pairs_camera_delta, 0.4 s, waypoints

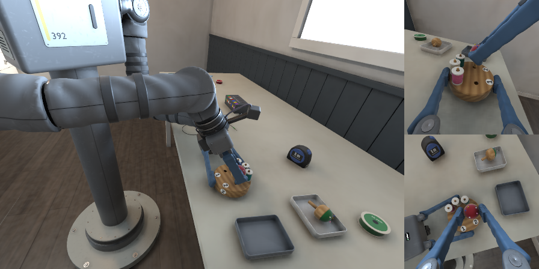R 94 98 487, 44 73 53, 12 53 -84, 37. L 85 127 549, 33 75 -57, -92 13 -36, 108. Camera 415, 8 -85 -53

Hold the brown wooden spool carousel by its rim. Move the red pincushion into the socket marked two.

R: position x=+0 y=+7 z=+5 rotation rx=+0.1 ry=+0.1 rz=-0.1 grip=-11 | L: position x=+0 y=+6 z=+5 rotation rx=+0.3 ry=-0.1 rz=+0.1 grip=-11
